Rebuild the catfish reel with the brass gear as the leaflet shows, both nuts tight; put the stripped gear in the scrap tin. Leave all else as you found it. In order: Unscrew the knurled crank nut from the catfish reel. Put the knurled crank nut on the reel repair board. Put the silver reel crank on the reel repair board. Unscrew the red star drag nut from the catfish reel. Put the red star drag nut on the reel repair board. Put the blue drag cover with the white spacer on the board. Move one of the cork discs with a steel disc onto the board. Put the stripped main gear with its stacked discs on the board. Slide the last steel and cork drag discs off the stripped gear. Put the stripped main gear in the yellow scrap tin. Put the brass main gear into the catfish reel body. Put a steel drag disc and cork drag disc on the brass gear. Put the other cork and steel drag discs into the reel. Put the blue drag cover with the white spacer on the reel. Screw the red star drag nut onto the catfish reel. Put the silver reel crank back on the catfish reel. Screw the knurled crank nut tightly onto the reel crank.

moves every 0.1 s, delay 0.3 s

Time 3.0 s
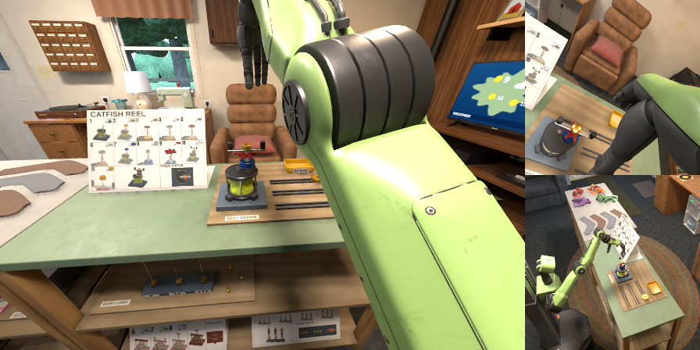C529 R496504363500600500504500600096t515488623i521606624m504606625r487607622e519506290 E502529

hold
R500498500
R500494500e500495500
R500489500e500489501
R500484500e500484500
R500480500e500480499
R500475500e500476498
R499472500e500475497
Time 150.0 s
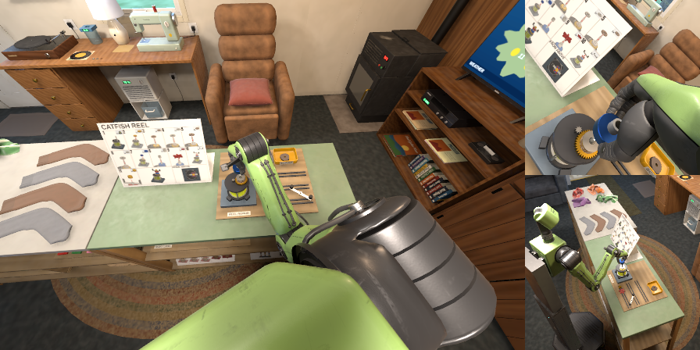C556 R481635351500600500456500590041t515519624i523574625m507575626r490543556e524631281 E469556

R500510500
R500510500
R500510499
R500510499
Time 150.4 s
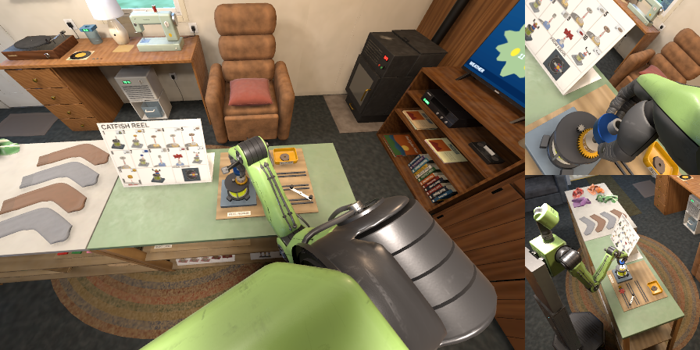C556 R480639351500600500455500590041t515519624i523574625m507575626r490543556e525631279 E469556

R500510500
R500510500
R500512500
R500513500
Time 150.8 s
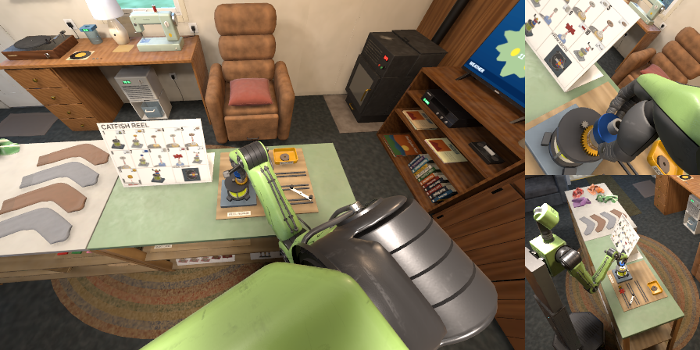C556 R480644351500600500455500590041t515519624i523574625m507575626r490543556e526632277 E469556

R500513500501499500500
R500512500
R500507499500500500500
hold
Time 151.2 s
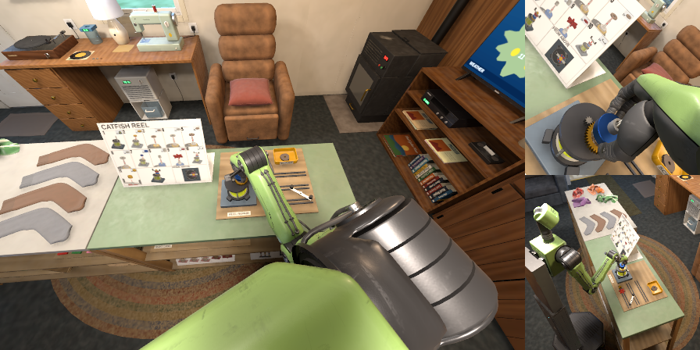C556 R481649351500600499455500590041t515519624i523574625m507575626r490543556e528633275 E469556

R499500500
hold
hold
R500500500t500509499i500496500m500494499
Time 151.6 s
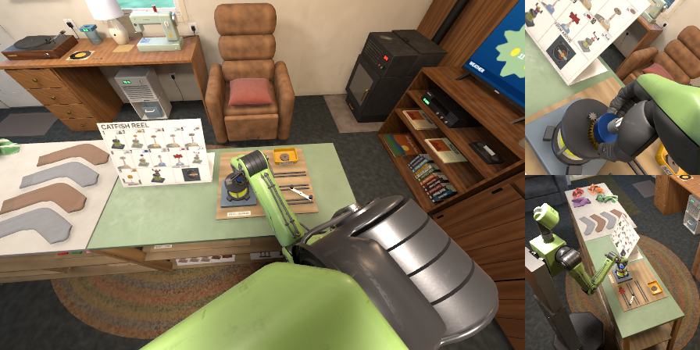C556 R481652351500600500455500589041t515519624i523574625m507575626r490543556e529633273 E469556

Rt500503500i500499500m500498500
R500501500t500499500i500501500m500501500
Rt500498500i500502500m500502500
Rt500497500i500504500m500504500
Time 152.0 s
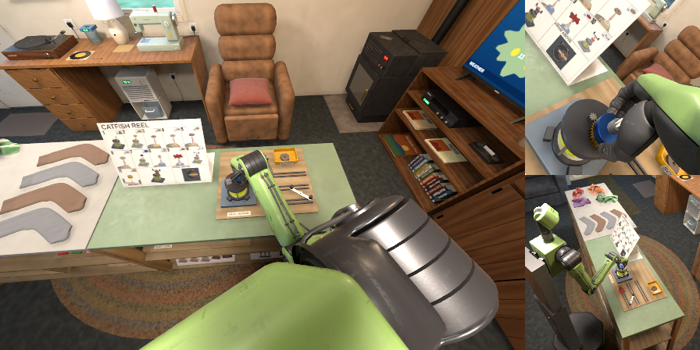C556 R480653351500600500455500589041t515518624i524574625m507575626r490543556e528633273 E469556

R500498499t500496500i500505500m500504500
R500491500t500495500i500505500m500506500r500498504
R500483500m500504499r500499505
R500476500i500502500m500502499r500499505
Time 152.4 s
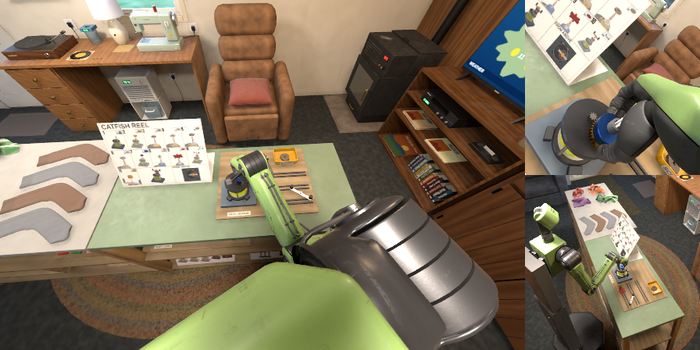C556 R480653351500600500455500589047t514516624i524578625m507578626r490543556e528633273 E469556

R500472500t501499500r500499506
R500471500
R500474500r500499504
R500484500
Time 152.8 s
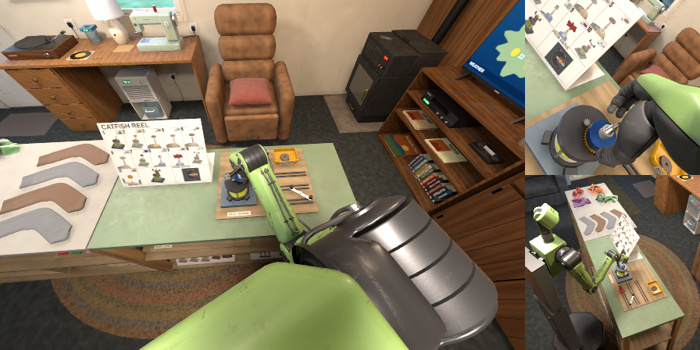C556 R480644351500600500455500589056t514511624i524582625m507583625r490542561e527633276 E469556

hold
hold
hold
Ri500502500m500499500
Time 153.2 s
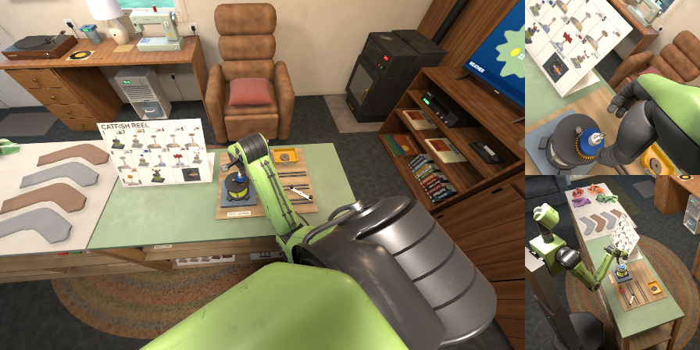C556 R481636351500600500455500589056t515511624i524582625m507583625r490540566e524631281 E469556

Rt500494501i498507501m499489497
Rt500486501i495516501m498471481
Rt500480499i494519499m499465462
Rt500483498i494515497m501474459
hold
Rm501497489
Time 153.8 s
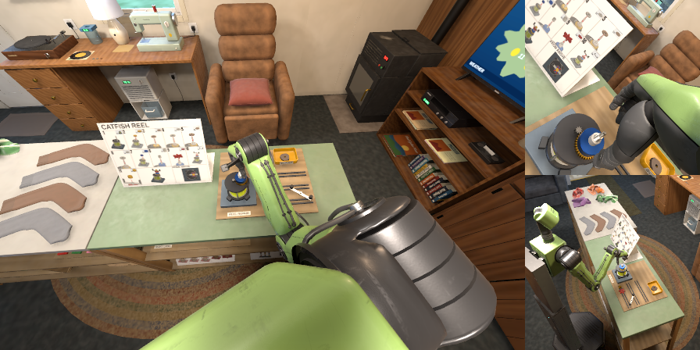C556 R481636351500600500455500589062t515501626i520595627m505561613r490540566e524631281 E469556

Rm500499494
Rm500501495
R506499498500503500500t500513501i499492501
R517498494500506500500t500516501i499489501
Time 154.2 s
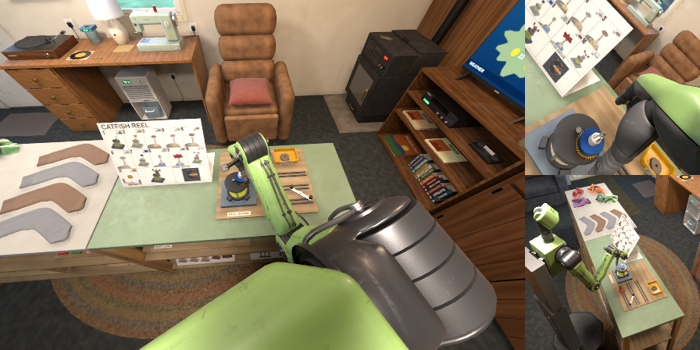C556 R480636351500600500455500589071t515488623i516605624m506543579r490540566e524631281 E469556

R529498490500510500500t500515501i500488501
R539498487500514500500t500512500i500487500
R544501486500517500500t500514500i500487500
R545506486500518500500t500513500i500488500
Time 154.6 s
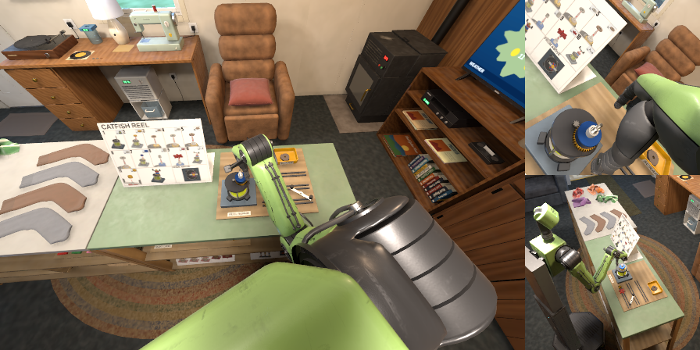C556 R486635349500600500461500592054t515501624i515596625m506544574r490540566e528631280 E469556

R543516486499516499500t500501500i500496500
R540526487499513499500t500503500i500495500m500500499r500500499
R533536489500509500500t499500500m500499500r500500501
R524544492500502500500t500503500i500495500r500500501
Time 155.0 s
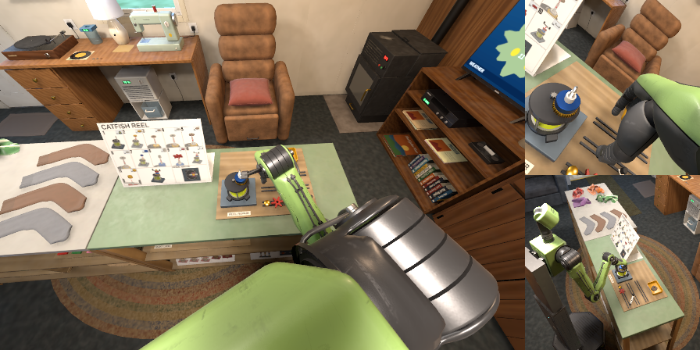C556 R504637342499600500485500599031t515516624i515581625m506544574r490540566e546632276 E469556

R515548495500497500500t500499500i500499500m500500501r500500501
R509548498500495500500t500504500i500496500m500500499r500500499
R505543499500494500500t500503500i500498500m500501500
R502535499500495500500t500504500i500496500
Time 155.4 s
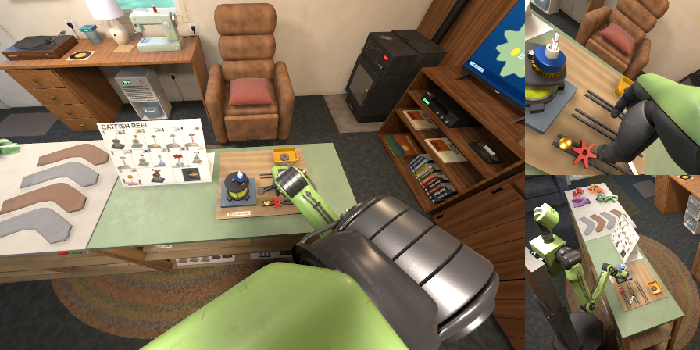C556 R517654338500600500494500600028t515516625i515576625m506543574r490540567e566628264 E469556

R500524499500496500500t500500499i499500500m500500501
Rt500500499i499500500r500500501
R500501500t500499500i500501500
hold
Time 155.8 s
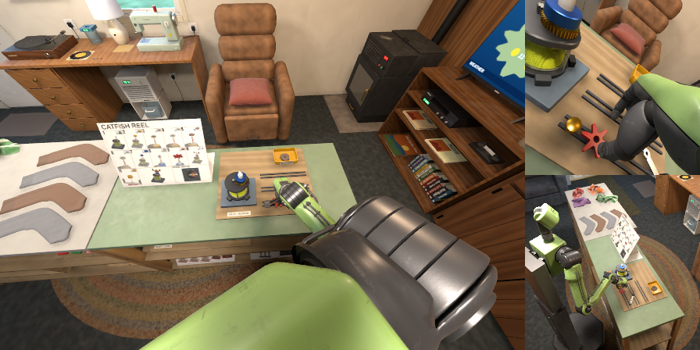C556 R519671337500600499487501599024t515520625i515574625m506544574r490540565e570627256 E469556

hold
R500510500500499500500
R501520500500498500500t500501500
R501523500500497500500
R500520500t500504500i500496500
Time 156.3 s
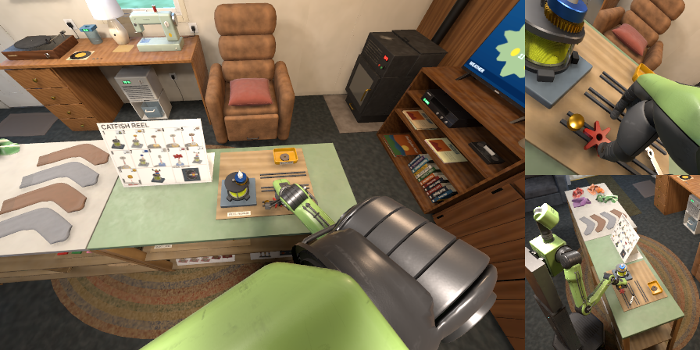C556 R519673337500600500486500599025t515519624i515574625m506543574r490540566e570628256 E469556

R499512500t500505500i500495500
R500504500501499500500
R500501500t500504500i500495500
R500500500500500500500t500504500i500495500
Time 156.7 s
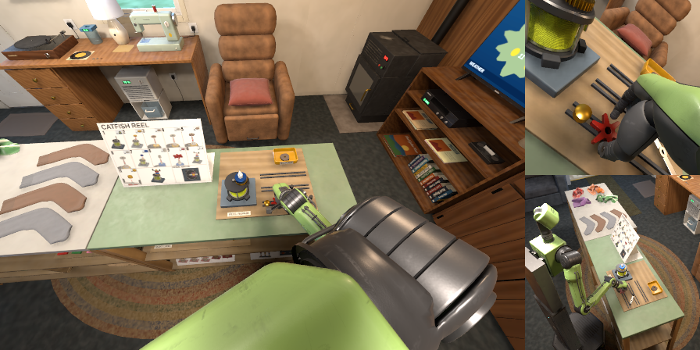C556 R519682337500600499482501598024t515520624i515574625m506543574r490540566e568628254 E469556

Rt500504500i500495500
Rt500503499i500497499
Rt501509498i501491498m500500498r500500498
Rt501515496i502485496m500500497r500500497
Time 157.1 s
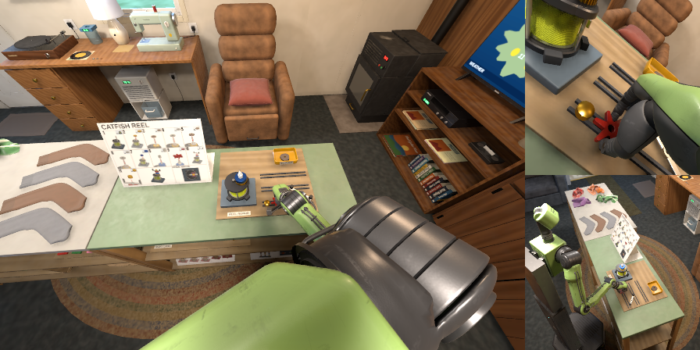C556 R519683337500600500481500598016t515525625i515568626m506543574r490540566e568628254 E469556

Rt501516495i502484495m500500497
Rt501517495i502484495m500500497r500500497
Rt501516496m500500497r500500497
Rm500500497r500500497
